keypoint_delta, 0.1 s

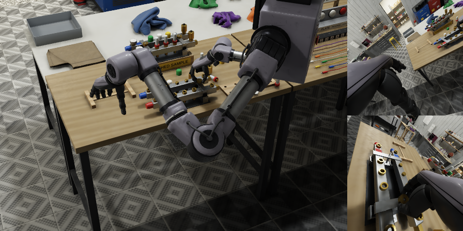R 120 1242 1887, 0 100 -2, -96 1 29, 22, tips 16 28 124, 22 65 125, 5 65 125, -12 41 57, -27 39 52. L -198 877 1204, 0 100 0, 56 0 -83, 96, tips 15 12 123, 26 -105 124, 5 -106 125, -16 -106 122, -40 -102 103. Base. Camera 1335, 0 61 79, 100 1 0

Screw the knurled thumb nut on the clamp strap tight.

R500500499479500497519500509t501519494i499490497m500493497r500500499l500500499 L500500500t500500500 B500500500
